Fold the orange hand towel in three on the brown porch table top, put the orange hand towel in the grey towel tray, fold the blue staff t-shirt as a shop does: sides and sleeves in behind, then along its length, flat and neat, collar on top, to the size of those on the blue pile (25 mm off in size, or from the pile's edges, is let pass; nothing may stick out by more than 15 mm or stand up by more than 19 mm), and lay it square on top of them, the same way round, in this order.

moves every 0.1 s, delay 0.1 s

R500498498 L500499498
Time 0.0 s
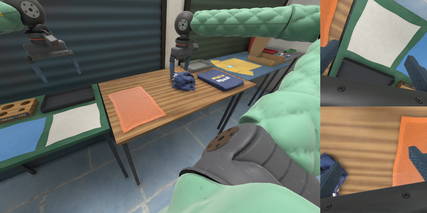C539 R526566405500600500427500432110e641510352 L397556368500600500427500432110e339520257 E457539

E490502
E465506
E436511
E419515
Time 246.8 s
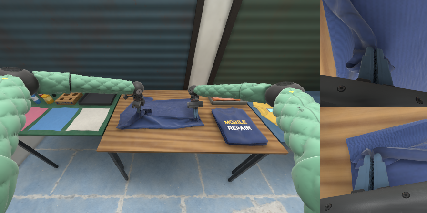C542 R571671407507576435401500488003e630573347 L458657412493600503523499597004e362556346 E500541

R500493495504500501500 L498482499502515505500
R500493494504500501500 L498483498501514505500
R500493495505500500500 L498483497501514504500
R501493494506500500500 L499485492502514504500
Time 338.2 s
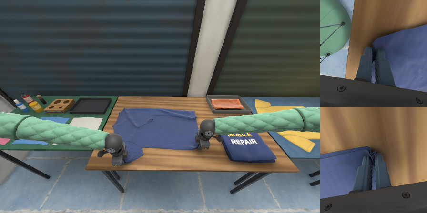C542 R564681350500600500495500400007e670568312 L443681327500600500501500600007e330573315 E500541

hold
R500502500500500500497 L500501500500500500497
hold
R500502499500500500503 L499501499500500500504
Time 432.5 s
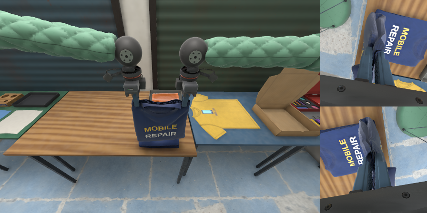C542 R526586351500600500502500400007e650530331 L474585349500600500498500600006e352508327 E500541

R495505491 L495506491
R493506490 L494507490
R493506490500499500500 L494506490
R494506490 L494506490
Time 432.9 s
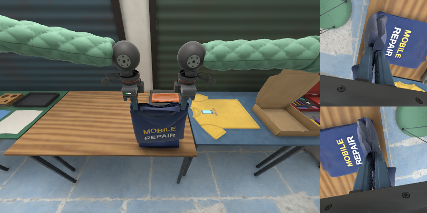C542 R524589348500600500502500400007e648530333 L472588346500600500498500600006e350509326 E500541

R495507490 L495506490
R497509493 L498508494
R499511497 L500511497
R501511499 L500512498
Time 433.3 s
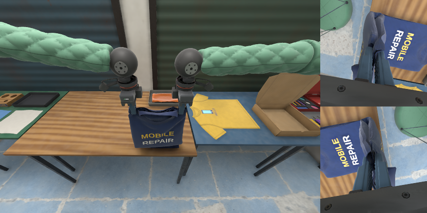C542 R522593345500600500502500400007e647532335 L470592344500600500498500600006e349512326 E500541

R501511499 L500511499e503505505
R500509502 L501508502
R500506506 L501505506
R500505508499499500500 L500505508
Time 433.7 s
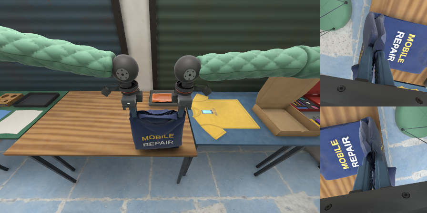C542 R522598346500600500502500400007e647536336 L470598345500600500498500600006e349514327 E500541

R500504509 L499505509499499500500
R500505509 L499505509
R500505509500500500500e499503502 L500505508
R500505509499500500500 L501505509499500500500
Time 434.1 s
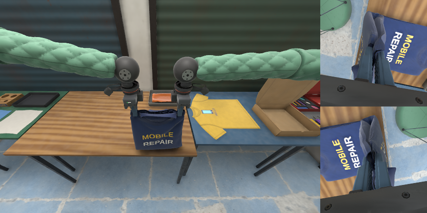C542 R522601350500600499503499400007e646537336 L470600349500600499498501600006e349516328 E500541

R500505510498500500500 L501505511
R500505511 L500506512499500500500
R500506512499500500500 L500506512498500500500
R499506512499500500500 L500506511498500500500
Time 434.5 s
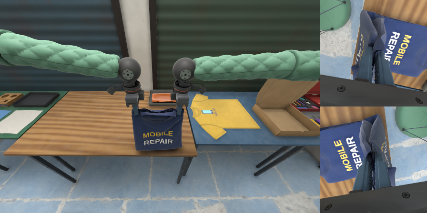C542 R522604356500600496502496400007e645539337 L470603355500600496498504600006e351519331 E500541

R499505511498500500500 L500505511499500500500e505505507
R500505511 L500505511499500500500e506504507
R501505511499499500500 L500505511498500500500e505507507
R500507511498500500500 L500507511498500500500e505509508
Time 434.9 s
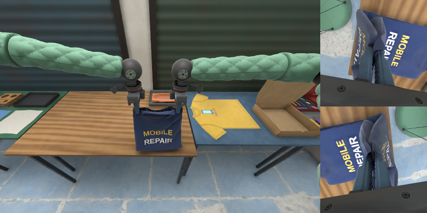C542 R522607361500600494502494400007e645541338 L470606360500600494498506600006e352520332 E500541

R500508510498500500500 L500508510498500500500
R500508510498500500500 L500509510498500500500
R500508510498500500500 L500509509498500500500
R500508510498499500500 L500508509
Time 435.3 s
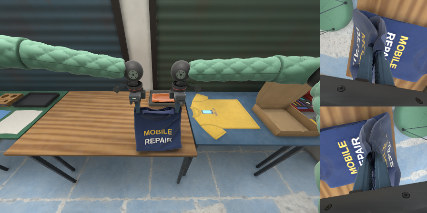C542 R522612367500599490502490401007e643544340 L470611365500599490498510599006e354524335 E500541

R500509510498500500500 L500508509498500500500
R500508509498500500500 L500507510498500500500
R500508510498500500500 L500508511498500500500
R500508510498500500500 L500508510498500500500
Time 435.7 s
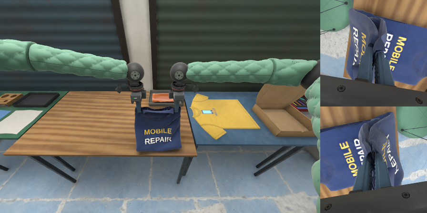C542 R522615371500599487502487401007e642547341 L470615370500599487498513599006e355526336 E500541

R500508510498500500500 L500508509498500500500e507508508
R500508509498500500500e492505507 L500508510498500500500e508507508
R500507508498500500500 L500507509498500500500e507509508
R500503505 L500504505e507507507
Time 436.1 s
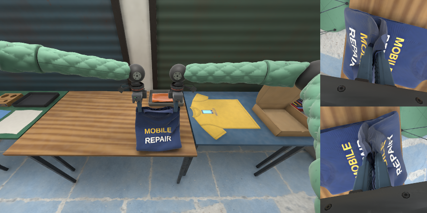C542 R522620376500599483502483401007e640549342 L470619374500599483498517599006e357528339 E500541

hold
hold
hold
R500499499
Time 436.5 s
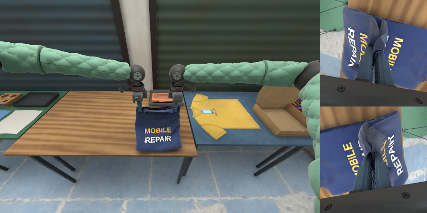C542 R522620377500599483502483401007e639549343 L470620375500599483498517599006e358529339 E500541

hold
R500499500
R500499500 L500499500
hold
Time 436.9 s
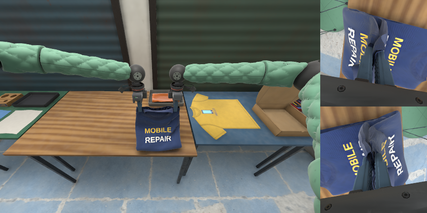C542 R522620377500599483502483401007e639549343 L470620376500599483498517599006e358529339 E500541

hold
hold
hold
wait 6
R500500503499499500500 L501500503499499500500
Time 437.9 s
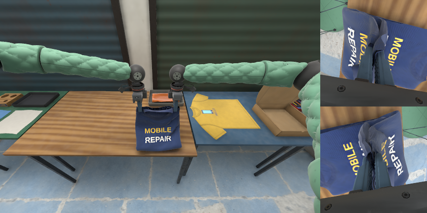C542 R522621377500599483502483401007e639549343 L470620376500599483498517599006e358529339 E500541

R500502508498499500500 L500502507498499500500
R500503510497500500500 L500503510498500500500
R500502510497500500500 L500503510498500500500
R500502509498500500500 L500502509498500500500
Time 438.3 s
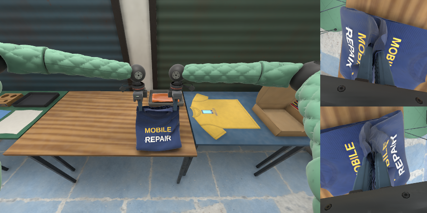C542 R522622381500598479502479402007e637551344 L470622380500598480498520598006e359531341 E500541

R500502509498500500500 L500502509498500500500
R500502509498500500500 L501502509498500500500
R500502509498500500500 L500502509498500499500e510506508
R500502509498500500500 L500502509498500500500
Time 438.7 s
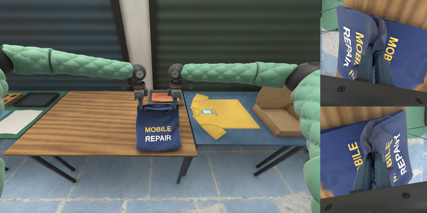C542 R522624386500597476502476403007e635552346 L470623384501597476498524597006e361533343 E500541

R500502509498500500500 L500502509498500500500
R500502509498500500500 L500502509498500500500
R500502509498500500500e489504507 L500502509498500500500
R500502509498500500500e489503507 L500502509498500500500
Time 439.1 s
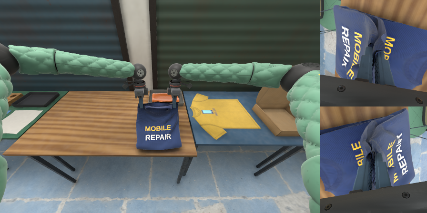C542 R522625390500596473502473404007e633553347 L470624388500596474498526596006e363534344 E500541

R500502509498499500500 L500502508498500500500
L500500505
R500499500
L500498498500500500500
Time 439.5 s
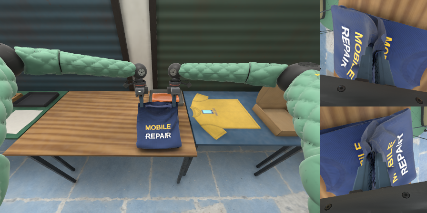C542 R522626393500596471503471404007e631553348 L470626391501596471498529596006e365535345 E500541

hold
hold
hold
hold
R500499499
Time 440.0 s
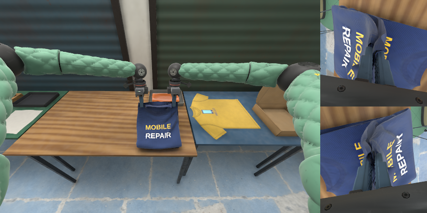C542 R522626393500596471503471404007e631553348 L470626391501596471498529596006e365535346 E500541

hold
hold
R500503502498500500500 L500504503499500500500
R500509506 L500509507498500500500
R500512509498500500500 L500511508497500500500
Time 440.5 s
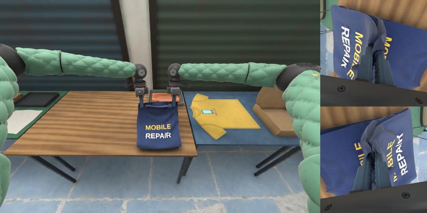C542 R521628395500595470503470405007e630555349 L470628393501595470498530595006e366537347 E500541

R500511509497500500500 L501511508
R500510508 L501511508498500500500e512510509
R500510506498500500500 L500509507498500500500
R500510506498500500500 L500509507498500500500
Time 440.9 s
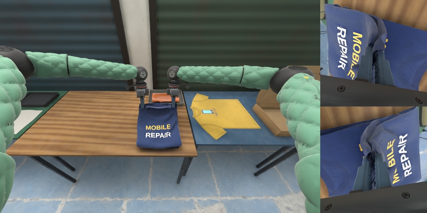C542 R521634398500594466502466406007e627559350 L470633397501594466498534594006e369540349 E500541

R500510507498500500500 L500511507498500500500
R500510508498500500500 L500511508498500500500
R500511508498500500500 L500511508498500500500
R500511508498500500500e484510508 L500511508498499500500
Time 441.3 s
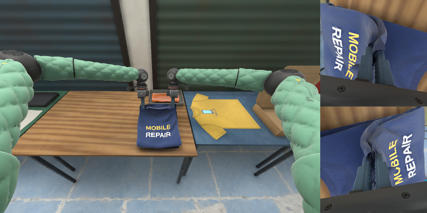C542 R521638402500593463502463407007e625561352 L470638400501593463498537593006e371544351 E500541

R500510508498500500500e484507508 L500511507498500500500
R500509507498500500500e485510507 L500510507498500500500
R500510507498500499500 L500510507498500500500
R500510507498500500500 L500510507498500500500
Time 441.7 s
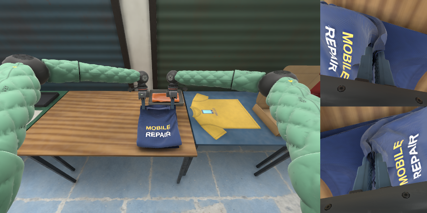C542 R521644406501592460502460408007e621564353 L470643404501592460498540592006e374548352 E500541

R500510507498500500500 L499510507498500500500e516513509
R501510507 L500509507e515511508
R500510506499500500500 L501509506499500500500e515514508
R500509506498500500500 L500510506498500500500e517515509
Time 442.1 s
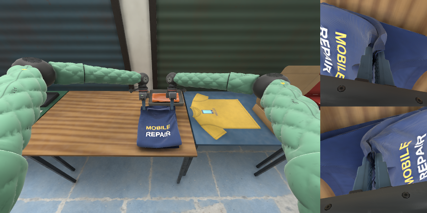C542 R521649409501591458502458409007e618567355 L470649408501591458498542591006e378551354 E500541

R500509507498499500500 L500510507498500500500
R500510507498500500500 L500510506
R500510506498500500500 L500510506499500500500
R500510506 L500510507498500500500
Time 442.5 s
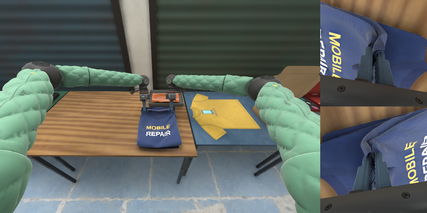C542 R521655413501589454502454411007e613572356 L470655411501589455498545589006e382556356 E500541

R500509507499500500500 L500509506498500500500
R500509507498500500500 L500509506498500500500
R500509506 L500509506
R500509505499500500500 L500509506499500500500
